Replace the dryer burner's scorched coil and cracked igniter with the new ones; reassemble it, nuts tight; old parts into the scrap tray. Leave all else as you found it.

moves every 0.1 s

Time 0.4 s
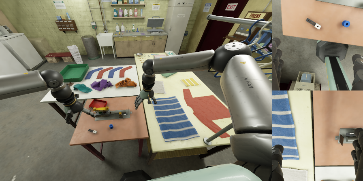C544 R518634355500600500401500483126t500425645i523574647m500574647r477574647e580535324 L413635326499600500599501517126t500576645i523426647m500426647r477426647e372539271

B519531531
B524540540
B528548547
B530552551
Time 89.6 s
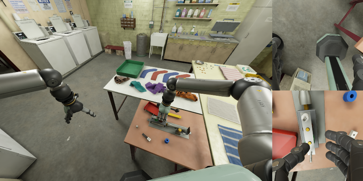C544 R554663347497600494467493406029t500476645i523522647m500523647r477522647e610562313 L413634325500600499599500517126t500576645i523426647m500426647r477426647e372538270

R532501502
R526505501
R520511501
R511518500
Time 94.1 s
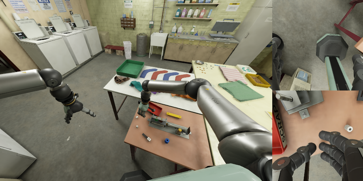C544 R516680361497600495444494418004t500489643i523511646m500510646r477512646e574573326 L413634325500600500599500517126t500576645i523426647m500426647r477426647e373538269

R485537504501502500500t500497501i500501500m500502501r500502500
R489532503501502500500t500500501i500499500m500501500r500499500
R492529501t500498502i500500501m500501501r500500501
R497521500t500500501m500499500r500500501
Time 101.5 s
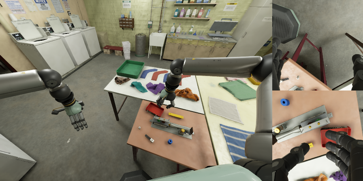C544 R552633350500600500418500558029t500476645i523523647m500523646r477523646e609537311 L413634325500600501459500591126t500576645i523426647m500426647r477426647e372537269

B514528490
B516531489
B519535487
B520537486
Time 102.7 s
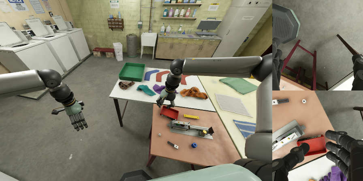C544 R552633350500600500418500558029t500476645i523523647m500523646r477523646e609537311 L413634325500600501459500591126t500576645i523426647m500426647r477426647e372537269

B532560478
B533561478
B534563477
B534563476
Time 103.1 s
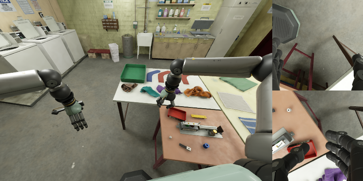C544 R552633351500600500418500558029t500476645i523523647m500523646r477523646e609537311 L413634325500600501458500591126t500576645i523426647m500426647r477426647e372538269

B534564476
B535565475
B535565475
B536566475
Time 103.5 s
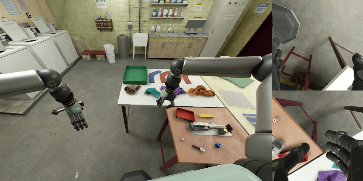C544 R552633350500600500418500558029t500476645i523523647m500523646r477523646e609537311 L413634325500600501459500591126t500576645i523426647m500426647r477426647e372537269

B536567476
B536568475
B536568475
B537568475
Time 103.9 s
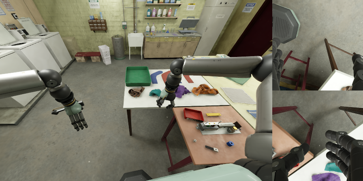C544 R552633350500600500418500558029t500476645i523523647m500523646r477523646e610537311 L413634325500600501459500591126t500576645i523426647m500426647r477426647e372537269

B537567475
B535565475
B535565475
B535565476
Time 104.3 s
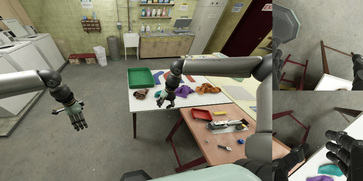C544 R552633350500600500418500558029t500476645i523523647m500523646r477523646e610537311 L414634325500600500459500591126t500576645i523426647m500426647r477426647e373537269

B534563476
B533562477
B533561477
B531558479
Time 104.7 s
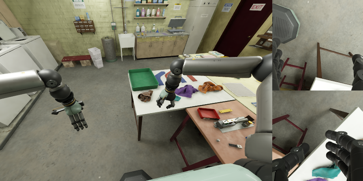C544 R552633350500600500418500558029t500476645i523523647m500523646r477523646e610537311 L414634325500600501459500591126t500576645i523426647m500426647r477426647e373537269

B531557479
B529554480
B527551481
B526550481
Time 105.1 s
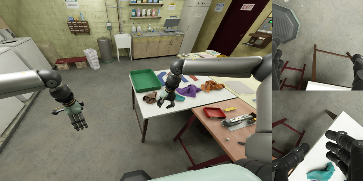C544 R552633350500600500418500558029t500476645i523523647m500523646r477523646e610537311 L414634325500600500459500591126t500576645i523426647m500426647r477426647e373537269

B525547482
B524544483
B522542485
B520538486
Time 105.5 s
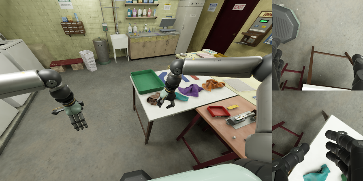C544 R552633350500600500418500558029t500476645i523523647m500523646r477523646e610537311 L414634325500600501458500591126t500576645i523426647m500426647r477426647e373537269

B519535487
B517532488
B515529489
B514527490
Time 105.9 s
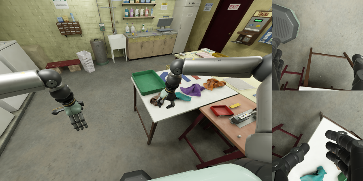C544 R552633350500600500418500558029t500476645i523523647m500523646r477523646e610537311 L414634325500600500459500591126t500576645i523426647m500426647r477426647e373537269

B512523491
B509519493
B508515495
B506512496
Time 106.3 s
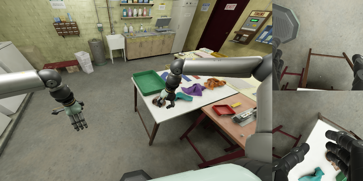C544 R552633350500600500418500558029t500476645i523523647m500523646r477523646e610537311 L414634325500600500459500591126t500576645i523426647m500426647r477426647e373537269

B504508496
B502505498
hold
B502501500
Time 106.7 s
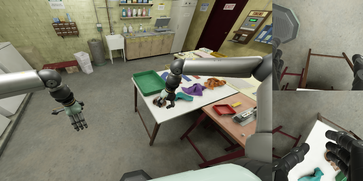C544 R552633350500600500418500558029t500476645i523523647m500523646r477523646e610537311 L414634325500600501459500591126t500576645i523426647m500426647r477426647e372537269

B504501499
B507503499
B509504499
B511505498
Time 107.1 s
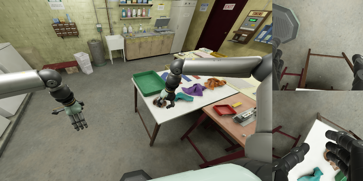C544 R552633351500600500418500558029t500476645i523523647m500523646r477523646e609537311 L413633325500600501458499591126t500576645i523426647m500426647r477426647e372538269

B513507498
B516508498
B518508497
B520509497
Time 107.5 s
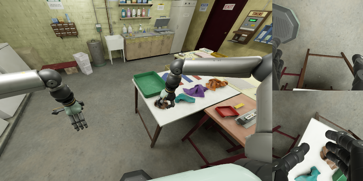C544 R552633351500600500418500558029t500476645i523523647m500523646r477523646e610537311 L414634325500600501458500591126t500576645i523426647m500426647r477426647e372538269

B522511497
B525512497
B527512496
B529513496
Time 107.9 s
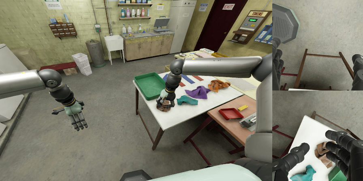C544 R552633351500600500418500558029t500476645i523523647m500523646r477523646e609537311 L413634325500600501458500591126t500576645i523426647m500426647r477426647e372537269

B531515495
B533516495
B534516495
B537517495
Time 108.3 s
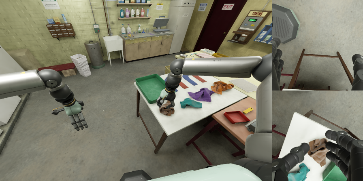C544 R552633350500600500418500558029t500476645i523523647m500523646r477523646e610537311 L413634325500600501459500591126t500576645i523426647m500426647r477426647e372537269

B539518494
B540518494
B542519494
B544521493
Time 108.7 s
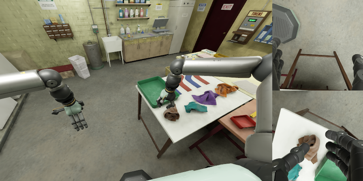C544 R552633351500600500418500558029t500476645i523523647m500523646r477523646e609537311 L413634325500600501458500591126t500576645i523426647m500426647r477426647e372538269

B544521493
B547522493
B549522493
B550524493
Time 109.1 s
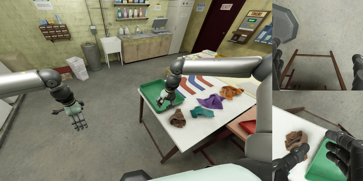C544 R552633351500600500418500558029t500476645i523523647m500523646r477523646e609537312 L413634325500600501459499591126t500576645i523426647m500426647r477426647e372538270

B551524493
B552524492
B553524492
B554525492
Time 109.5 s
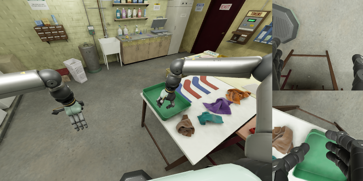C544 R552633350500600500418500558029t500476645i523523647m500523646r477523646e610537311 L413634325500600501459500591126t500576645i523426647m500426647r477426647e372537269

B554525492
B556526492
B556526492
B558527492
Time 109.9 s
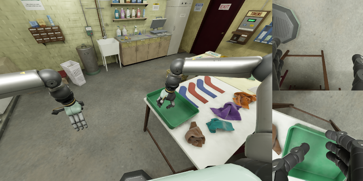C544 R552633350500600500418500558029t500476645i523523647m500523646r477523646e609537311 L413634325500600501458500591126t500576645i523426647m500426647r477426647e372537269

B558527491
B558527491
B558527491
B560528491
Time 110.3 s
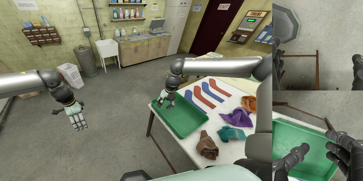C544 R552633350500600500418500558029t500476645i523523647m500523646r477523646e609537311 L413634325500600501459500591126t500576645i523426647m500426647r477426647e372537269

B558527492
B560528492
B559527491
B558527491
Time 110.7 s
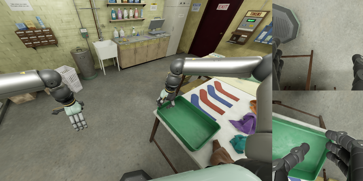C544 R552633350500600500418500558029t500476645i523523647m500523646r477523646e610537311 L414634325500600500458500591126t500576645i523426647m500426647r477426647e373537269

B560528491
B560528491
B557526492
B556526492
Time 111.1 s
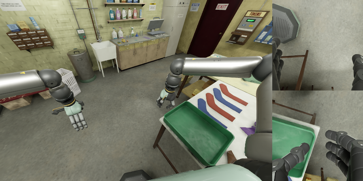C544 R552633350500600500418500558029t500476645i523523647m500523646r477523646e610537310 L414634325500600500458500591126t500576645i523426647m500426647r477426647e373537268

B557527492
B556526492
B557526492
B555525492
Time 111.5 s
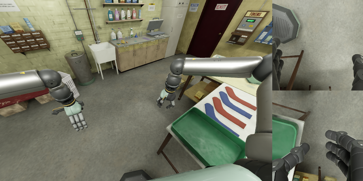C544 R552633350500600500418500558029t500476645i523523647m500523646r477523646e610537311 L413633325500600501458499591126t500576645i523426647m500426647r477426647e372537269

B553525492
B552524492
B552524492
B551524492
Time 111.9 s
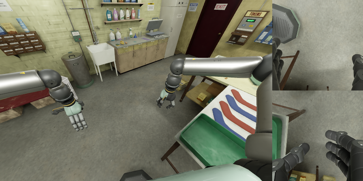C544 R552633350500600500418500558029t500476645i523523647m500523646r477523646e610537311 L414634325500600501459500591126t500576645i523426647m500426647r477426647e372537269

B549523493
B547522493
B547522493
B545521493
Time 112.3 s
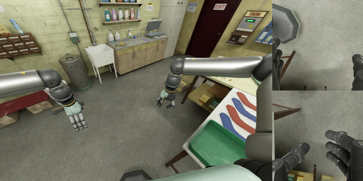C544 R552633350500600500418500558029t500476645i523523647m500523646r477523646e610537310 L414634325500600500459500591126t500576645i523426647m500426647r477426647e373537268

B544520494
B541519494
B540519494
B538518494
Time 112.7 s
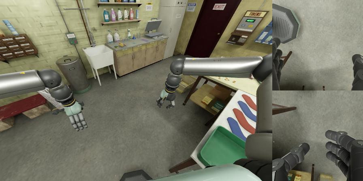C544 R552633350500600500418500558029t500476645i523523647m500523646r477523646e610537310 L414634325500600500459500591126t500576645i523426647m500426647r477426647e372537268

B537517495
B534516495
B533515495
B530514495
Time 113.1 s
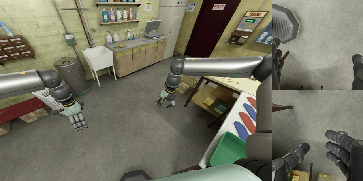C544 R552633350500600500418500558029t500476645i523523647m500523646r477523646e610537310 L414634325500600500459500591126t500576645i523426647m500426647r477426647e372537268

B528513496
B526513496
B524511497
B522510497
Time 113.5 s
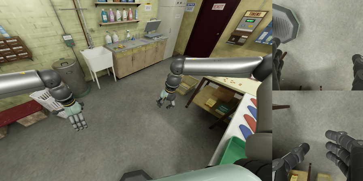C544 R552633350500600500418500558029t500476645i523523647m500523646r477523646e610537310 L414634325500600500459500591126t500576645i523426647m500426647r477426647e372537268

B521509497
B518509497
B515508498
B513506498
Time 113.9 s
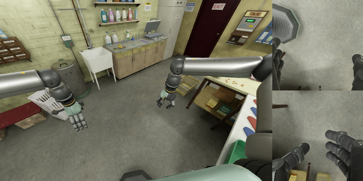C544 R552633350500600500418500558029t500476645i523523647m500523646r477523646e610537310 L414634325500600500459500591126t500576645i523426647m500426647r477426647e372537268

B511505498
B508504499
B506503499
B504502500
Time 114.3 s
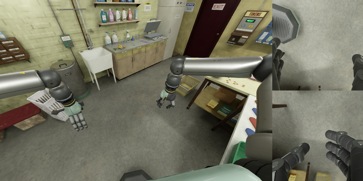C544 R552633350500600500418500558029t500476645i523523647m500523646r477523646e610537310 L414634325500600500459500591126t500576645i523426647m500426647r477426647e372537268

hold
hold
hold
hold
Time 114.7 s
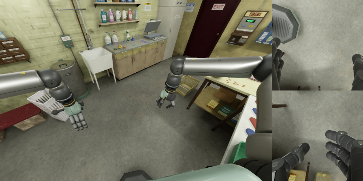C544 R552633350500600500418500558029t500476645i523523647m500523646r477523646e610537311 L414634325500600501459500591126t500576645i523426647m500426647r477426647e372537269

B501500499
B504501497
B507502495
B510502494
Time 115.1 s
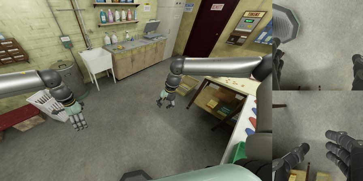C544 R552633351500600500418500558029t500476645i523523647m500523646r477523646e609537312 L413633325500600501458499591126t500576645i523426647m500426647r477426647e372538270

B512502492
B515503490
B517503487
B519503486
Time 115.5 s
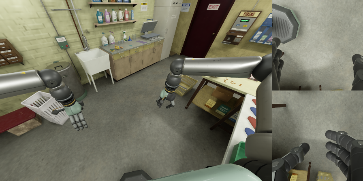C544 R552633350500600500418500558029t500476645i523523647m500523646r477523646e610537311 L414634325500600501459500591126t500576645i523426647m500426647r477426647e372538269

B522504484
B525505483
B528505480
B529505479
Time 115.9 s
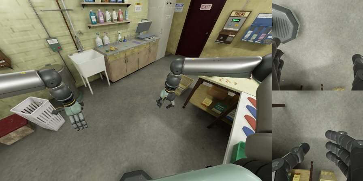C544 R552633351500600500418500558029t500476645i523523647m500523646r477523646e609537311 L413634325500600501458500591126t500576645i523426647m500426647r477426647e372538269

B532506477
B534507476
B536507475
B538507473
